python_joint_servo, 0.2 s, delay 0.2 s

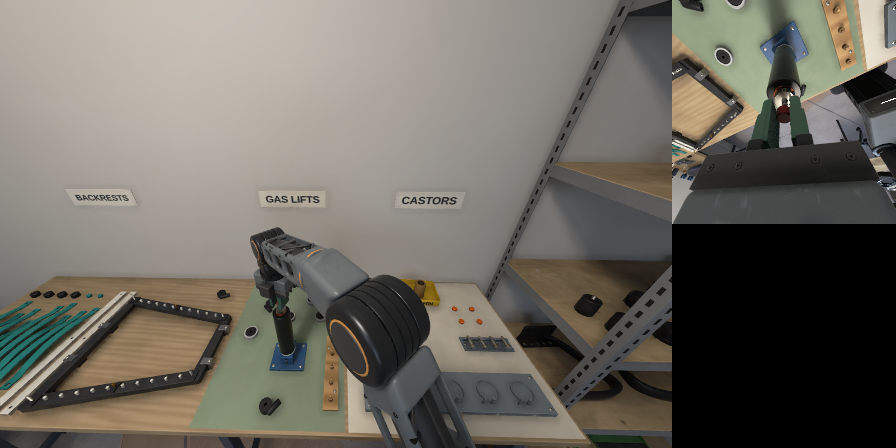R joints -39 32 75 0 73 61, 468 336 273, 1 0 -100, -37 -93 0, 16. Torso joints 512. Base. Camera 31 169 766, 87 2 -49, 2 -100 0
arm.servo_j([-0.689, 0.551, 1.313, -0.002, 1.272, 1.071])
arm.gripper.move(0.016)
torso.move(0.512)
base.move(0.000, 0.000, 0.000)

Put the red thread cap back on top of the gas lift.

arm.servo_j([-0.691, 0.550, 1.323, -0.002, 1.261, 1.072])
arm.gripper.move(0.000)
